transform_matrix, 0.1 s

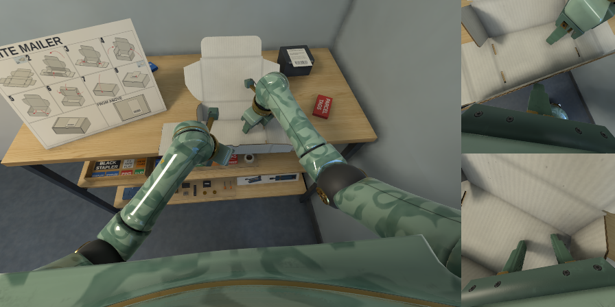R 565 -118 837, 20 15 -97, 62 -78 0, 50. L 438 -5 881, 41 -28 -87, -57 -82 0, 0. Base. Camera 116 -6 1406, 51 -4 -86, -8 -100 0
right matrix: 0.756 0.623 0.200 0.565 0.604 -0.782 0.154 -0.118 0.252 0.004 -0.968 0.837; gripper: 0.050
left matrix: 0.713 -0.567 0.413 0.438 -0.493 -0.824 -0.279 -0.005 0.498 -0.005 -0.867 0.881; gripper: 0.000
base: 0.000 0.000 0.000

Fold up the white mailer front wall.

right matrix: 0.754 0.628 0.190 0.562 0.611 -0.778 0.148 -0.118 0.241 0.004 -0.970 0.828
left matrix: 0.729 -0.567 0.383 0.416 -0.503 -0.824 -0.261 0.020 0.464 -0.002 -0.886 0.873
